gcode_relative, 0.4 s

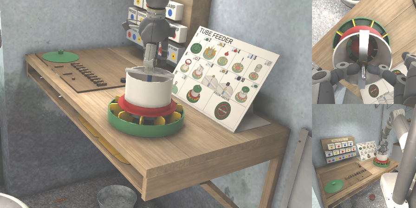R 703 2 1025, 0 5 -100, 13 99 5, 15, tips 0 -22 158, 30 100 174, 0 17 160, -30 100 174. Camera 703 -1223 1433, 2 92 -40, 100 2 10

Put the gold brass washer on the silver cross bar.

G91 G1 X-0.1 Y0.5 Z-1.7 A0.0 B0.0 C0.0 S22.0
M100 (thumb) 0.0 -6.1 1.1
M100 (middle) 0.0 9.6 3.2
